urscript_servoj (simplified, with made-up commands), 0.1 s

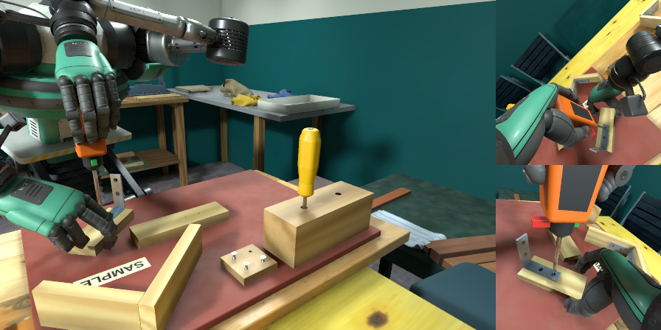R joints 80 89 -96 132 80 -25 19, 395 -181 32, -10 37 -93, 89 45 8, 58, tips 15 10 124, 24 83 126, 7 83 125, -10 40 66, -22 39 59. L joints 100 7 -79 115 58 -95 79, 366 -145 195, -1 1 -100, -90 43 2, 35, tips 16 -24 124, 21 -75 125, 4 -74 126, -12 -74 122, -28 -71 109. Torso joints 195. Base. Camera 862 -392 312, -55 76 -33, 81 59 0
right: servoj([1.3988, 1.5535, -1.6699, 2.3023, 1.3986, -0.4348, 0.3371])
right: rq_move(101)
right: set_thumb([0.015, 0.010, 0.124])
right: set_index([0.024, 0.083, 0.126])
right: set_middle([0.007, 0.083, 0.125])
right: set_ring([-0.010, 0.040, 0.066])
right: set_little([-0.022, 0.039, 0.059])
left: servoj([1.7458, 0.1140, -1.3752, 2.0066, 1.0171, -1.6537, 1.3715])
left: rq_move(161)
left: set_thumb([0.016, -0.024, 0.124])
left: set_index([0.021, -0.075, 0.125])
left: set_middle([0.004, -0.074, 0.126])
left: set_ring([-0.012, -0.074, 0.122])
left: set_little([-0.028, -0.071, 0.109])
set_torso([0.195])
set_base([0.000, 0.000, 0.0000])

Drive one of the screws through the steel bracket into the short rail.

right: servoj([1.3985, 1.5535, -1.6701, 2.3026, 1.3969, -0.4347, 0.3385])
right: set_middle([0.006, 0.084, 0.125])
right: set_little([-0.021, 0.039, 0.059])
left: servoj([1.7452, 0.1159, -1.3747, 2.0075, 1.0166, -1.6538, 1.3701])
left: rq_move(201)
left: set_thumb([0.017, -0.066, 0.105])
left: set_index([0.020, -0.054, 0.120])
left: set_middle([0.005, -0.056, 0.119])
left: set_ring([-0.012, -0.066, 0.120])
set_base([0.000, 0.000, 0.0002])
